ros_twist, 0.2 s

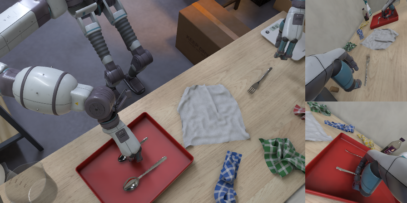R 754 -348 855, 0 0 -100, 100 -3 0, 0, tips 24 45 133, 27 69 135, 9 55 79. L 780 352 977, 1 0 -100, -71 70 -1, 34, tips 21 -31 153, 29 -85 155, 6 -85 155. Base. Camera 1067 -472 1790, -41 29 -87, 58 81 0

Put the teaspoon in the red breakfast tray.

right_twist: {linear: {x: 0.000, y: 0.000, z: 0.000}, angular: {x: 0.00, y: 0.00, z: 0.00}}
right_gripper: {position: 0.000}
right_thumb: {thumb_x: -0.001, thumb_y: -0.006, thumb_z: 0.002}
right_index: {index_x: 0.000, index_y: 0.000, index_z: 0.000}
right_middle: {middle_x: 0.000, middle_y: 0.000, middle_z: 0.000}
left_twist: {linear: {x: 0.000, y: 0.000, z: 0.000}, angular: {x: 0.00, y: 0.00, z: 0.00}}
left_gripper: {position: 0.034}
left_thumb: {thumb_x: 0.000, thumb_y: 0.000, thumb_z: 0.000}
left_index: {index_x: 0.000, index_y: 0.000, index_z: 0.000}
left_middle: {middle_x: 0.000, middle_y: 0.000, middle_z: 0.000}
cmd_vel: {linear: {x: 0.000, y: 0.000}, angular: {z: 0.00}}
